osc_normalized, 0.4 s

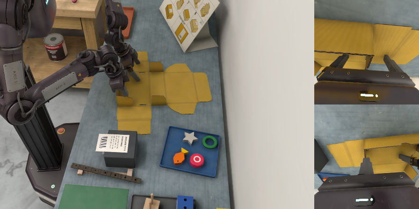R 361 -103 83, 26 -2 -97, 5 100 0, 0. L 417 101 18, 45 -2 -89, 4 100 0, 107. Base. Camera 405 -956 1020, 7 64 -77, 100 -8 2

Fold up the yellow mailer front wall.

[0.381, -0.104, 0.090, 0.000, 0.000, 0.000, 1.00, -0.002, -0.003, -0.002, 0.003, -0.094, 0.012, -0.96, 0.000, 0.000, 0.000]
